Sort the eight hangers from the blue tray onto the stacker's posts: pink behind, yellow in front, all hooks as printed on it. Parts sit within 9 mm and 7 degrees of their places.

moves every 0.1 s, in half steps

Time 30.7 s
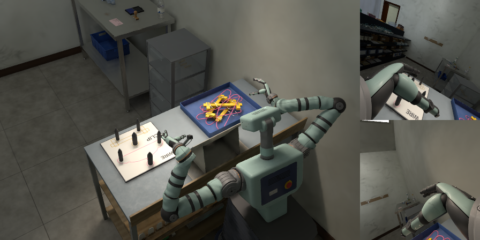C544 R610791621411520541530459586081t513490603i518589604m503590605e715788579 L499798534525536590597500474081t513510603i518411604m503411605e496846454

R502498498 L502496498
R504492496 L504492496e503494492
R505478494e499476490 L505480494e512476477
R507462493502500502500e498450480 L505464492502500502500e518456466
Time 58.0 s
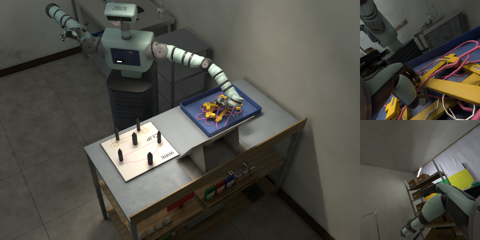C544 R363733642547506412426449457081t513490603i518589604m503590605e308740742 L576867665501595530582517445008t515475591i515446591m505463562e548797682

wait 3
L498494502
hold
L498494504
hold
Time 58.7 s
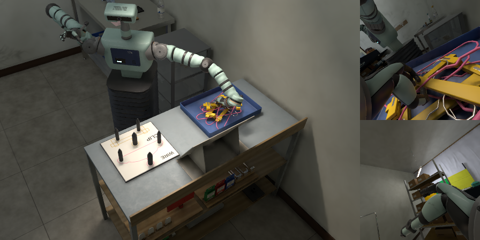C544 R363733642547506412426449457081t513490603i518589604m503590605e309740742 L575867665501595530582517445008t515475591i515446591m505463562e548797682

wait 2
Lt500495499i500505500
hold
Lt500495500i500505500
Lt500498500i501505500
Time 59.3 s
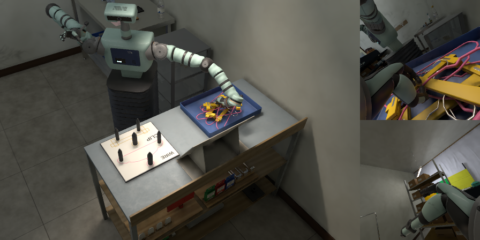C544 R363733642547506412426449457081t513490603i518589604m503590605e309740742 L575867665501595530582517445002t515471590i515450592m505463562e548796683

Li501505500
Lt500498500i501505500
Lt500497500i500505500
Lt500499500
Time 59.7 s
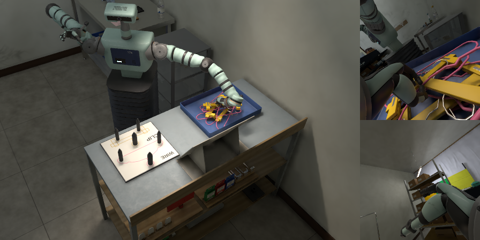C544 R363733642547506412426449457081t513490603i518589604m503590605e309740742 L575867665501595530582517445000t515469591i516456592m505463562e548796683

Lt500499499i500502499
Lt501497498i501503497m500500498
Lm500500497
Lt501495498i501504497
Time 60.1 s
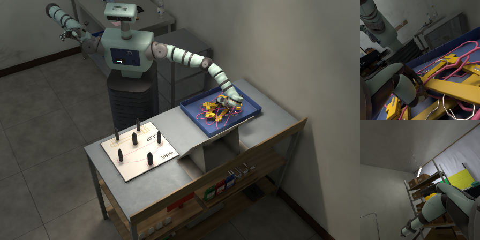C544 R363733642547506412426449457081t513490603i518589604m503590605e309740742 L575867665501595530582517445000t515469590i516456592m505463560e548796683

Lt500495498i501505497m500500497
Li501506497
Lt500494498m500500497
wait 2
L498494502i501507496m500500498
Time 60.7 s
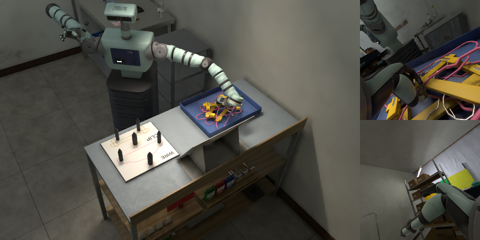C544 R363733642547506412426449457081t513490603i518589604m503590605e309740742 L575867665501595530582517445000t515469590i516456592m505463556e548796683

L498488502
L500476502
L498464502t500494497i499506496m500499498
L498452504
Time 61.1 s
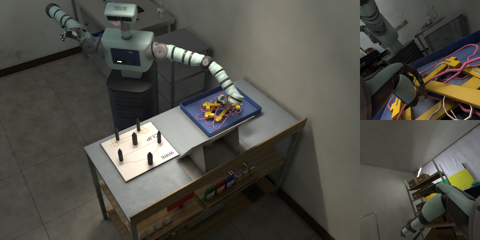C544 R363733642547506412426449457081t513490603i518589604m503590605e309740742 L576862665501595530582517444000t514469591i518457592m505463554e549793684

L498444504
L498438502
L498438502
L498450504t502493496
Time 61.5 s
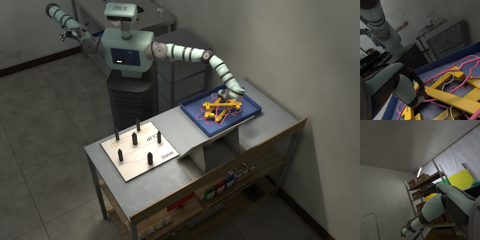C544 R363733642547506412426449457081t513490603i518589604m503590605e309740742 L576850665501595530581516444000t514469591i516457592m505462553e549784687

L498466504
hold
L498494502
hold
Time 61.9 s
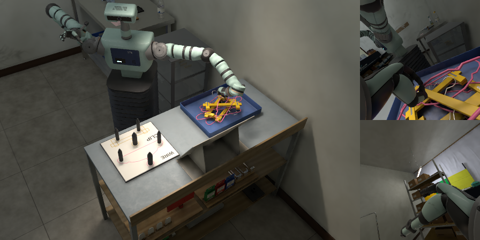C544 R363733642547506412426449457081t513490603i518589604m503590605e309740742 L575846665501595530582517445000t514469591i516457592m505462553e549782688

hold
L492494497500504500500
L485492492500512500500
L476490483498524500500
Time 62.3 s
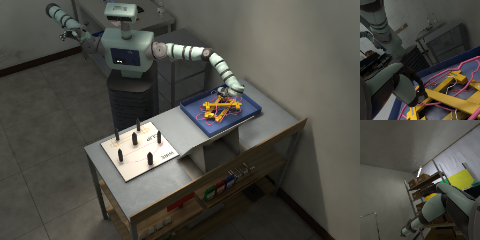C544 R363733642547506412426449457081t513490603i518589604m503590605e308740742 L574845664502595530579517441000t514469591i516457592m505462553e549782688

L466488474496534500500
L457486467498542502500
L452486463498548502500
L448486460496550502500
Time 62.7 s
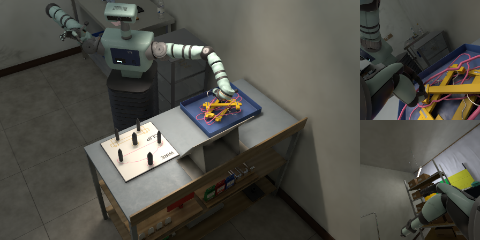C544 R363733642547506412426449457081t513490603i518589604m503590605e309740742 L566843657510596526557516419000t515469591i516457592m505462553e548779687

L446484460498552504500
L448484460498552504500
L448486458498552504500
L448486460498550504500
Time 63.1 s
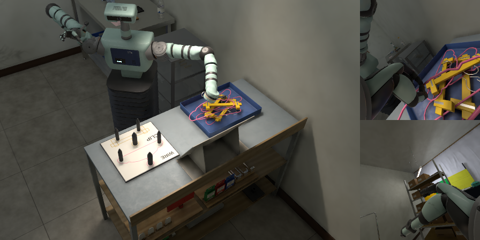C544 R363733642547506412426449457081t513490603i518589604m503590605e309740742 L554841647517597518520515403000t515469591i516457592m505462553e547777683

L450484461498550504500e483482470
L450484461500552504500e480482464
L448484458498552504500e479484466
L450486461498552504500e479480470
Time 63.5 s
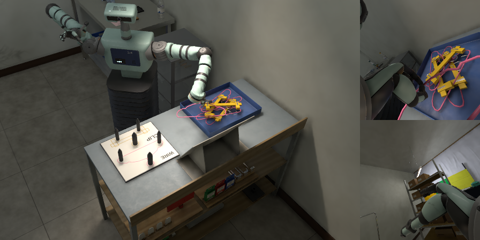C544 R363733642547506412426449457081t513490603i518589604m503590605e309740742 L543838637520597509480514403000t515469591i516457592m505462553e543774676

L450484461500552504500e475476467
L450484461500550504500e473476467
L450486461500550504500e471476467
L448486458500552504500
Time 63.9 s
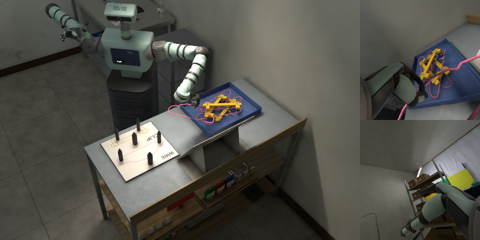C544 R363733642547506412426449457081t513490603i518589604m503590605e309740742 L532835628520598501443513419000t515469591i516457592m505462553e537768669

L448488457500552504500
L446492454500552504500
L443494452502552504500
L439494450502552504500
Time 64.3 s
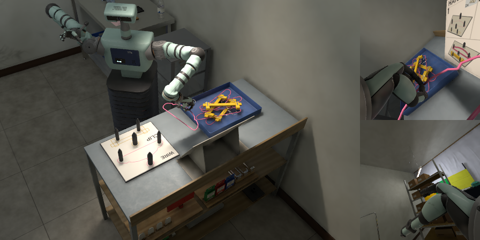C544 R363733642547506412426449457081t513490603i518589604m503590605e309740743 L520834617516599495415511448000t515469591i516457592m505462553e531766663

L439496450502552502500
L441498450502552502500
L441498448500552504500
L441498448500552504500
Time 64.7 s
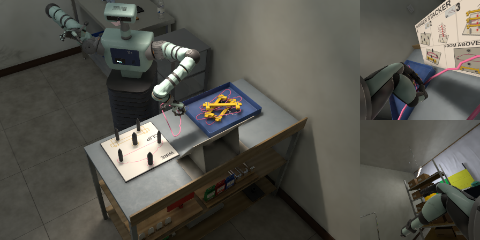C544 R363733642547506412426449457081t513490603i518589604m503590605e309740743 L506834605512599492402510486000t515469591i516457592m505462553e524766656

L441498448502552502500
L439498448502552502500
L439498448502554502500
L441498448502552502500
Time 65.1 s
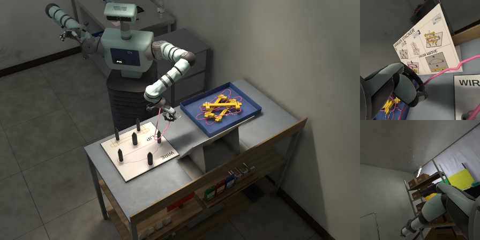C544 R363733642547506412426449457081t513490603i518589604m503590605e309740743 L492835593507599490404509526000t515469591i516457592m505462553e517766651

L441498448502552502500
L441498446502552502500
L441498446502552500500
L441498448502552500500
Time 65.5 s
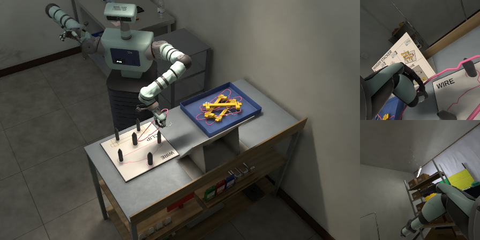C544 R363733642547506412426449457081t513490603i518589604m503590605e309740743 L478835581503600492422508562000t515469591i516457592m505462553e511769647

L443498448502550502500
L445498448500542502500
L447498450500534500500
L448500455500522500500
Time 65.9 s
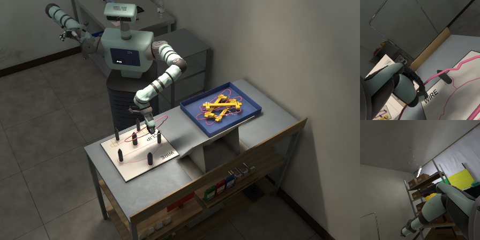C544 R363733642547506412426449457081t513490603i518589604m503590605e309740743 L465835570501600493446506584000t515469590i516457592m505462553e504772642

L452498457498512502500
L460498462
L467498470
L478498480
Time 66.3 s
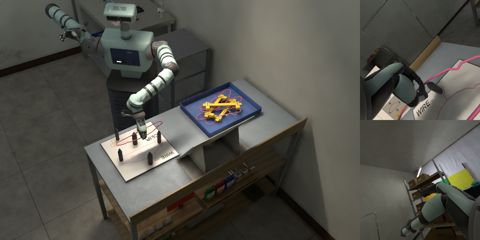C544 R363733642547506412426449457081t513490603i518589604m503590605e309740743 L455835561501600493451506587000t515469591i516457592m505462553e493776638

L489498489
L496498496
hold
hold
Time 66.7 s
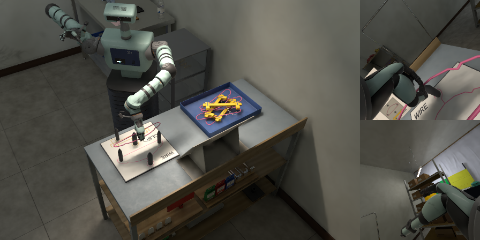C544 R363733642547506412426449457081t513490603i518589604m503590605e308740743 L453836559500600492451507587000t515469591i516457592m505462553e491777638

hold
hold
hold
L504496502
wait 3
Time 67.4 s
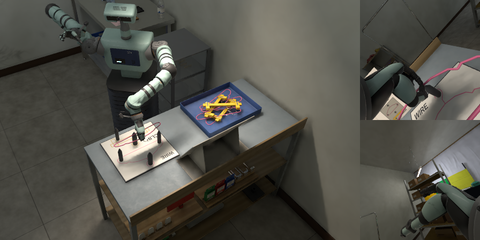C544 R363733642547506412426449457081t513490603i518589604m503590605e308740743 L453836559500600492451507587000t515469591i516457592m505462553e491777638

L502508504498504500500
L504522504496508500500
L504538504496508500500
L502548504
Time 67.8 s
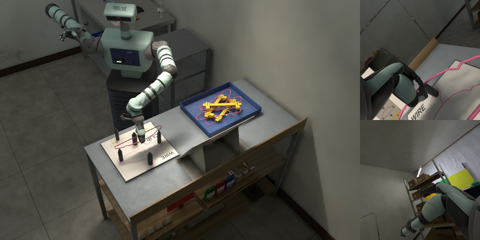C544 R363733642547506412426449457081t513490603i518589604m503590605e308740743 L453842559500600490455509589000t515469591i516457592m505462553e493779638

L502542502
L502530502
L500512502
hold
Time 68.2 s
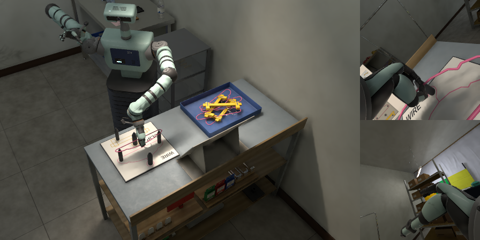C544 R363733642547506412426449457081t513490603i518589604m503590605e308740743 L453848559500600490455509589000t515469591i516457592m505462553e492784637

hold
L504510500e498518498
L506526497498502500500
L507540495
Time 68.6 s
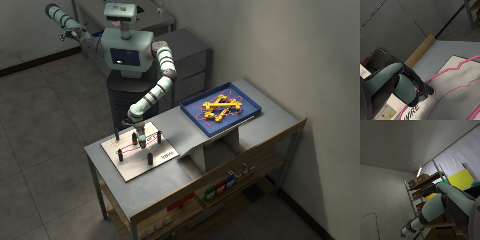C544 R363733642547506412426449457081t513490603i518589604m503590605e308740743 L454853559500599489455510589000t515469591i516457592m505462553e492786637

L507552493
L507558495
L504560496
L502560500
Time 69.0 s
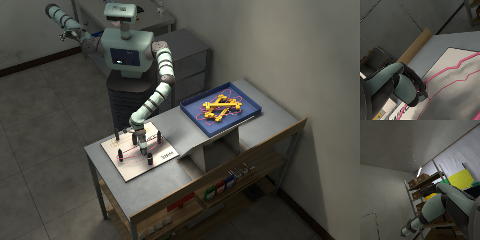C544 R363733642547506412426449457081t513490603i518589604m503590605e308740743 L455866557500599490455509589000t515469590i516457592m505462553e489795637

L502554504
L501542506502500502500
L501532506
L501524506502500502500
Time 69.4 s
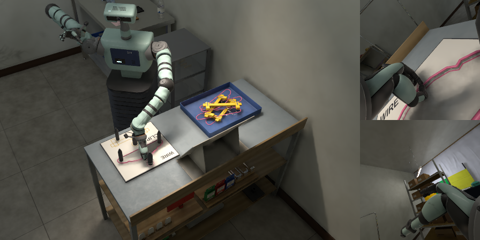C544 R363733642547506412426449457081t513490603i518589604m503590605e308740743 L455876558499600491455508589000t515469590i516457592m505462553e487802637

L500514504502500502500
L500506504
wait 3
Lt500497498i501503498
Lt500499500i500501500
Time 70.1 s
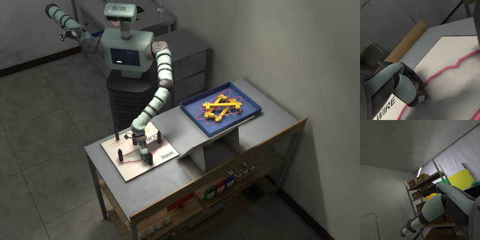C544 R363733642547506412426449457081t513490603i518589604m503590605e308740743 L455878558498600492455507589000t515469590i516456592m505462553e486804637

Lt500501500i500499500
Lt500502500i499498500
Lt500503500i499497500
Lt500503500i499496500
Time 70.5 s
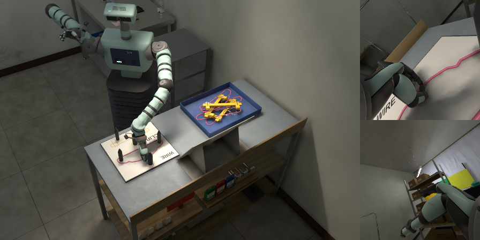C544 R363733642547506412426449457081t513490603i518589604m503590605e308740743 L455878558498600492455507589000t515471590i516455592m505462553e486804637

Lt500506500i499491500m500500502
Lt500504500m500500505
Lt500502500
Lm500500505
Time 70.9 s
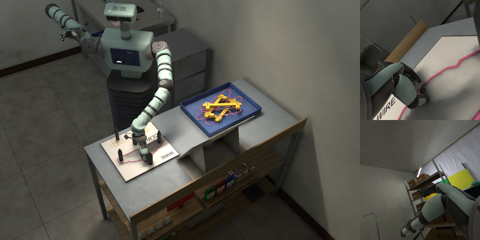C544 R363733642547506412426449457081t513490603i518589604m503590605e308740743 L455878558498600492455507589008t515475590i515446592m505463557e486804637

L502490502m500500504
L502478502m500501504
L500460502
L500438504
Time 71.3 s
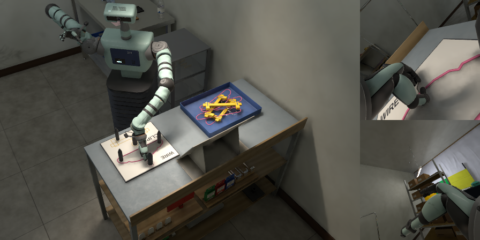C544 R363733642547506412426449457081t513490603i518589604m503590605e308740743 L455873558498600492455507589008t515475590i515446592m505463561e488801637

L502420502m500500501
L502412502
L502412502
L502416502
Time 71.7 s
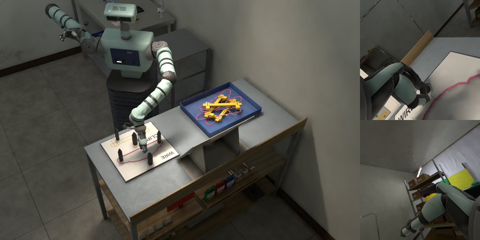C544 R363733642547506412426449457081t513490603i518589604m503590605e308740743 L455855558498600491455507589008t515475590i515446592m505464562e492789637

L500432502
L500452502
L502472502
L502488502
